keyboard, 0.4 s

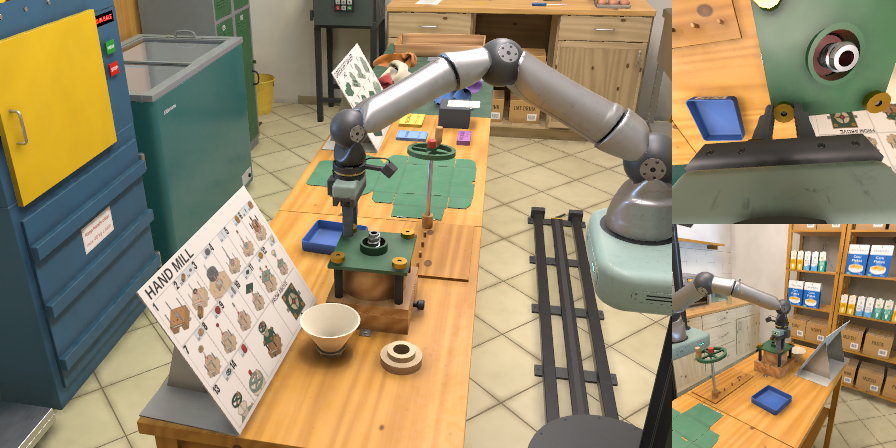R 16 691 1326, 0 100 0, -25 0 -97, 27. Base. Camera 851, -1 46 89, 100 2 0

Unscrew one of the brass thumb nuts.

> s1 z15
